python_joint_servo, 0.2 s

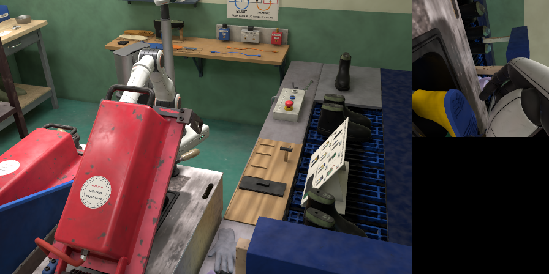R joints 64 25 81 43 49 -146, 503 -633 1007, 25 -64 -73, 93 36 0, 49, tips 21 18 177, 21 115 178, 9 61 99, -14 58 86, -31 56 78. Torso joints 400. Base. Camera 1408 -1386 1947, -53 67 -52, 79 61 -3
arm.servo_j([1.116, 0.441, 1.421, 0.743, 0.860, -2.540])
arm.gripper.move(0.049)
arm.move_thumb(0.021, 0.018, 0.177)
arm.move_index(0.021, 0.115, 0.178)
arm.move_middle(0.009, 0.061, 0.099)
arm.move_ring(-0.014, 0.058, 0.086)
arm.move_little(-0.031, 0.056, 0.078)
torso.move(0.400)
base.move(0.000, 0.000, 0.000)

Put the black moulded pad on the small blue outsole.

arm.servo_j([1.116, 0.416, 1.437, 0.731, 0.873, -2.530])
arm.gripper.move(0.050)
arm.move_thumb(0.021, 0.017, 0.177)
arm.move_middle(0.009, 0.062, 0.105)
arm.move_ring(-0.014, 0.057, 0.093)
arm.move_little(-0.030, 0.056, 0.082)
